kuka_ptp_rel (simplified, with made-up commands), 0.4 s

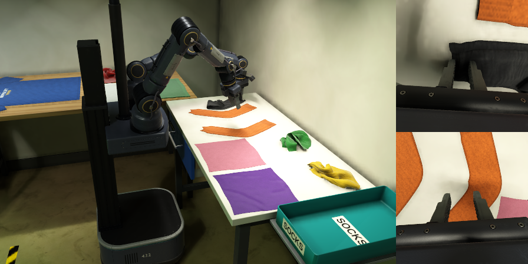R joints -4 27 9 107 -39 35 24, 505 -140 932, 33 9 -94, 25 -97 0, 39. L joints 5 72 9 36 -30 74 -56, 681 227 817, 0 0 -100, -89 -45 0, 23. Torso joints 486. Base. Camera -124 -1621 1568, 25 86 -44, 96 -28 1

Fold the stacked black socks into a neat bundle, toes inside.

L: PTP_REL {A1 0.00, A2 -0.69, A3 -0.07, A4 1.52, A5 -0.09, A6 -0.84, A7 0.48}
L: GRIP(6.4)
